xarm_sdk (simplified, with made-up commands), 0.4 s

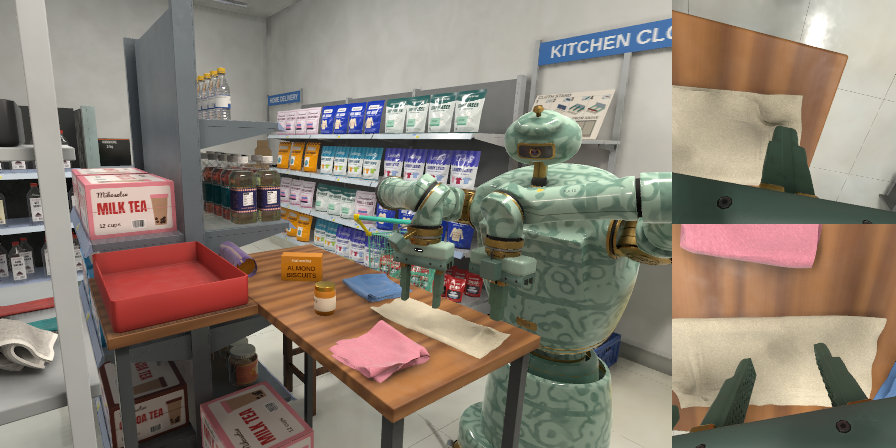R 606 5 62, 0 0 -100, 33 -94 0, 57. L 520 126 51, 0 1 -100, 0 100 1, 0. Base. Camera 1204 545 374, -57 -80 -20, -82 58 2
right.set_servo_cartesian([605.5, 5.5, 61.5, 179.8, 0.0, 19.5])
right.set_gripper_position(441)
left.set_servo_cartesian([519.9, 125.8, 51.0, 179.5, 0.0, -179.9])
left.set_gripper_position(0)
base.move(0.0, 0.0, 0.0)

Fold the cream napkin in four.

right.set_servo_cartesian([612.2, 25.0, 46.2, 179.9, 0.0, 9.6])
right.set_gripper_position(480)
left.set_servo_cartesian([509.8, 120.1, 34.1, 179.6, 0.0, -180.0])
left.set_gripper_position(2)
base.move(0.0, 0.2, 0.0)
